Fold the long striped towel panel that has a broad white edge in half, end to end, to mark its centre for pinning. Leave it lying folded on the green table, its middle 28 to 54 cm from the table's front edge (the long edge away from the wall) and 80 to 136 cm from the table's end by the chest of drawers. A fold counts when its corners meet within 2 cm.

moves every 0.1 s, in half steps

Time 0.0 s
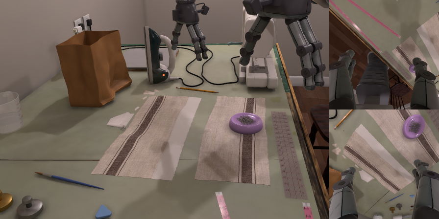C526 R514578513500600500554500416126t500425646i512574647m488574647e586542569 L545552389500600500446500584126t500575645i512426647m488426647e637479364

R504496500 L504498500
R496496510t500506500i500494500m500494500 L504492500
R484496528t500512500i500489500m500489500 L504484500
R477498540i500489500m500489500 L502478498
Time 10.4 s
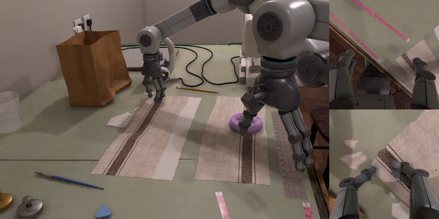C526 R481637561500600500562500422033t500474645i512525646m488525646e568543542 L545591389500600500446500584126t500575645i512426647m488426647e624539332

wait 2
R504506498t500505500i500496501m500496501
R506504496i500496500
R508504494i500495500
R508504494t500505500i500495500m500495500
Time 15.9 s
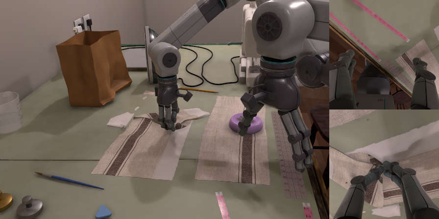C526 R497635494501600500451500413000t500493646i512505647m488506647e571530532 L545591389500600500446500584126t500575645i512426647m488426647e624539332

R515494462500504500500e484514504
R517494446500506502500e480506490
R515494438500508502500e476496472
R507494434500510500500
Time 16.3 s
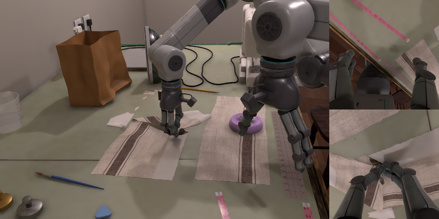C526 R499635482500600500446500416000t500493646i512505647m488506647e569530531 L545591389500600500446500584126t500575645i512426647m488426647e624539332

R501494432498512500500
R493494434498512502500
R485496434498512502500
R477496438496514502500
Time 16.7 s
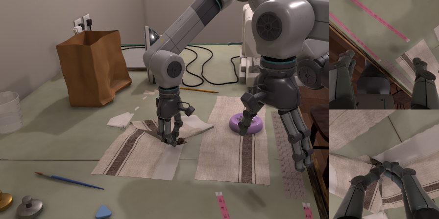C526 R496635468499600499439499421000t500493646i512505647m488506647e562529522 L545591389500600500446500584126t500575645i512426647m488426647e624539332

R469496442494514504500
R459496451496514504500
R451496455496516504500
R449498461494516504500
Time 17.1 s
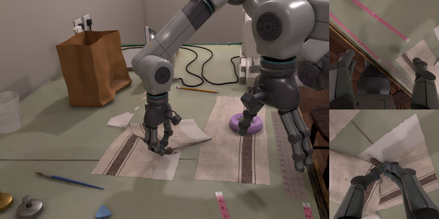C526 R487635457497600496430495428000t500493646i512505647m488506647e555529512 L545591389500600500446500584126t500575645i512426647m488426647e624539332

R447496463494516506500
R447496465496514506500e460526467
R447496465496514506500e458536477
R446498475496514506500e460536477
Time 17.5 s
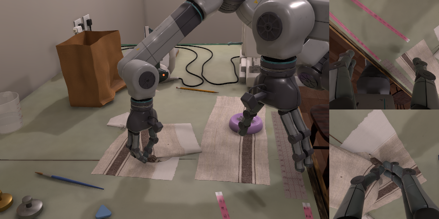C526 R474635450493600494423491437000t500493646i512505647m488506647e548534507 L545591389500600500446500584126t500575645i512426647m488426647e624539332

R444498481496514506500
R452496489496510504500
R464496493498506504500
R482496498498504502500
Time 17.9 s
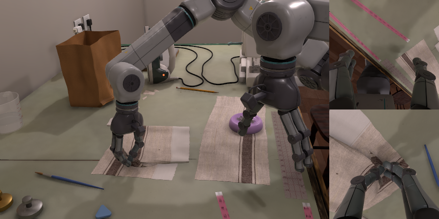C526 R465635448490599493419488442000t500493646i512505647m488506647e543538502 L545591389500600500446500584126t500575645i512426647m488426647e624539332

hold
hold
R504496500500500502500
hold
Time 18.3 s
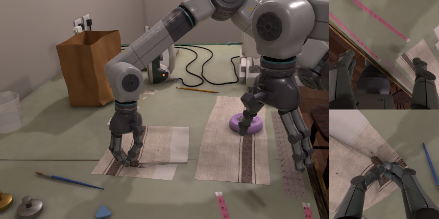C526 R464635448490599492419487443000t500493646i512505647m488506647e543538502 L545591389500600500446500584126t500575645i512426647m488426647e624539332

hold
R502496500
L502498502500502500500t500497500i500503500m500503500
L498500510496514498500t500492500i500508500m500508500
L494502518490528498500t500488500i500512500m500512500
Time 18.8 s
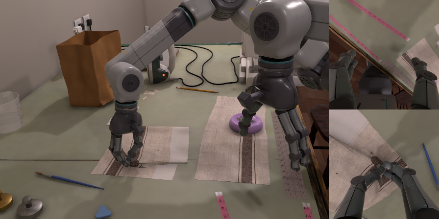C526 R464635448490599492419487443000t500493646i512505647m488506647e543538502 L545592390501600498452502587121t500570646i512431647m488431647e623539333

L490504522488534498500t500489500i500511500m500511500
L490504522488536498500t500491500i500511500m500511500
L490506522488536500500t500493500i500511500m500511500e477504534
L490506522488534502500t500495500i500511500m500511500
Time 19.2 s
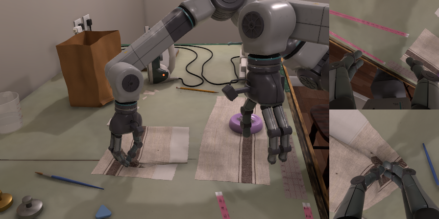C526 R464635448490599492419487443000t500493646i512505647m488506647e543538502 L542593395500599489476511596096t500558646i512445647m488445647e618540340

L492504522488534502500t500495500i500511500m500511500
L492506524486534502500t500494500i500511500m500511500
L490506522488534504500t500492500i500511500m500511500
L490508522488534504500t500491500i500512500m500512500
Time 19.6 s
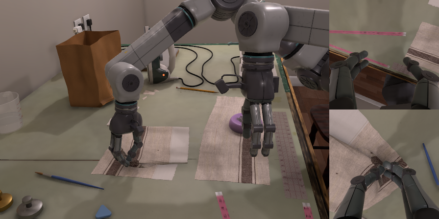C526 R464635448490599492419487443000t500493646i512505647m488506647e543538502 L539595399494598480500520598076t500551646i512458647m488458647e615540345

L492508522488534504500t500491500i500512500m500512500
L492508524488534506500t500491500i500512500m500512500
L490508524490534506500t500492500i500512500m500512500
L490508524490534506500t500491500i500506500m500506500e490504516
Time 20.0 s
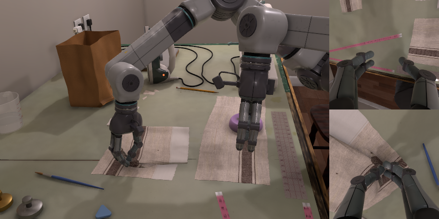C526 R464635448490599492419487443000t500493646i512505647m488506647e543538502 L536597404485596475524528593053t500541646i512471647m488471647e613541349

L490510522490534508500t500489500i500506500m500506500e492502514
L492510524490534508500t500488500e494504510
L492512524492534508500i500501500m500501500
L490510524492534510500t500492498i500508498m500508498
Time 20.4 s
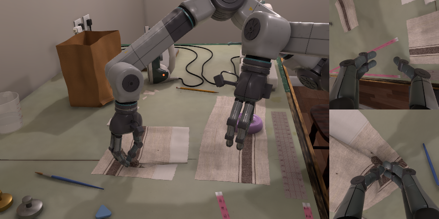C526 R464635448490599492419487443000t500493646i512505647m488506647e543538502 L533600410473592474544536582037t500529646i512475647m488475647e612541351

L488510524492534510500t500497500i500501500m500501500
L490512526492532510500t500494498i500504499m500504499
L490514526494534512500t500498500i500498500m500498500
L488514526494534512500t500499500i500498500m500498500e496508496
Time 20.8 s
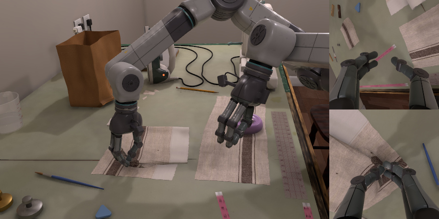C526 R464635448490599492419487443000t500493646i512505647m488506647e543538502 L530603415459588477560545567029t500524645i512478646m488478646e611543351

L488514524494532512500e496508496
L488516526496532512500e496508496
L488518526498532512500e494514492
L486518526498534512500
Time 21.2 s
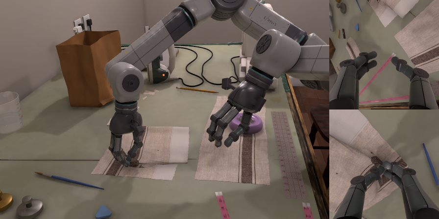C526 R464635448490599492419487443000t500493646i512505647m488506647e543538502 L527607421448584486569552550032t500525645i512476646m488476646e610544350

L484518528498534514500
L484520530498532514500
L484522532500532514500
L485524534500534512500
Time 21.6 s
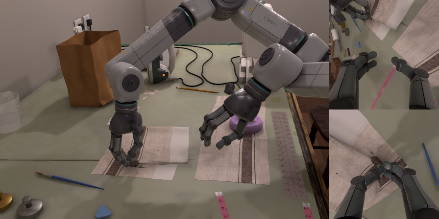C526 R464635448490599492419487443000t500493646i512505647m488506647e543538502 L523612428438578499574559532032t500525645i512476646m488476646e609548348

L481526534500534512500
L481530536502532512500e486530494
L479534538504532514500e484532498
L479538540504534514500
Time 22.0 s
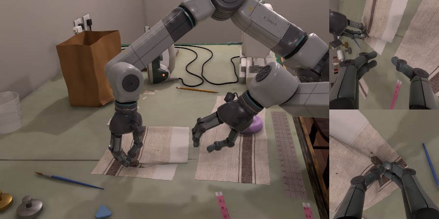C526 R464635448490599492419487443000t500493646i512505647m488506647e543538502 L518619437433572515574566514032t500525645i512476646m488476646e606553347

L479544540504530512500
L477546540504528510500
L481540536504522508500
L486526526504514506500
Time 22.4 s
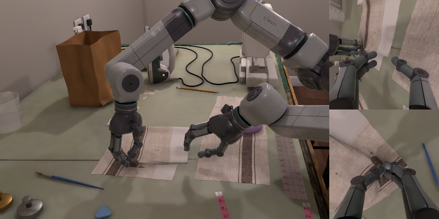C526 R464635448490599492419487443000t500493646i512505647m488506647e543538502 L513629445433568529571570503032t500525645i512476646m488476646e602564348

L496514514502508504500
hold
hold
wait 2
L496498490e500500500
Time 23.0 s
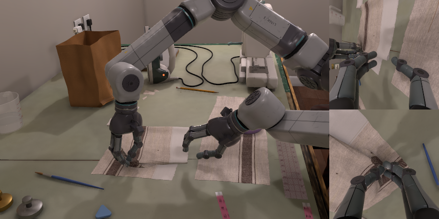C526 R464635448490599492419487443000t500493646i512505647m488506647e543538502 L512630447432567531571571502032t500525645i512476646m488476646e601566349

L488498482e502500496
L484496478e500502498
L484500480e498504500
L482500482
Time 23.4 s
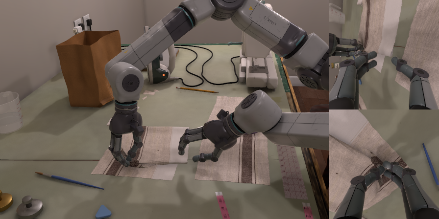C526 R464635448490599492419487443000t500493646i512505647m488506647e543538502 L509630443432567531571571502032t500525645i512476646m488476646e601566348

L480502484
L480500484
L480500488
L480502490
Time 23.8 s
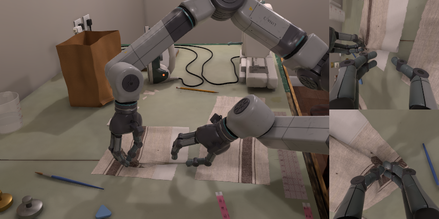C526 R464635448490599492419487443000t500493646i512505647m488506647e543538502 L504631440432567531571571502032t500525645i512476646m488476646e601567348

L478504494
L480506502
L486506512
L492504520500498500500e490508528
